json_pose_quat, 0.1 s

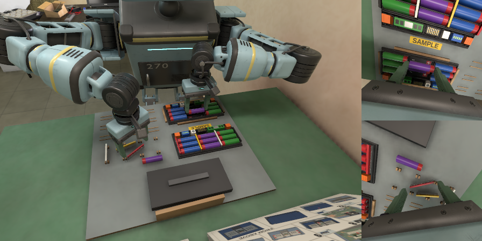R 487 -149 55, 0 0 -100, 65 -76 0, 78. L 338 81 61, 0 0 -100, 12 -99 0, 64. Base. Camera 879 -70 546, -70 12 -71, 14 99 3
{"right": {"position": [0.487, -0.149, 0.055], "rotation": [0.001, -0.938, -0.347, -0.001], "gripper": 0.078}, "left": {"position": [0.338, 0.081, 0.061], "rotation": [0.001, 0.998, 0.062, -0.002], "gripper": 0.064}, "base": [0.000, 0.000, 0.000]}

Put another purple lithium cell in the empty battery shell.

{"right": {"position": [0.488, -0.148, 0.048], "rotation": [0.002, -0.938, -0.347, 0.001]}, "left": {"position": [0.339, 0.083, 0.051], "rotation": [-0.003, 0.998, 0.062, -0.001], "gripper": 0.063}}
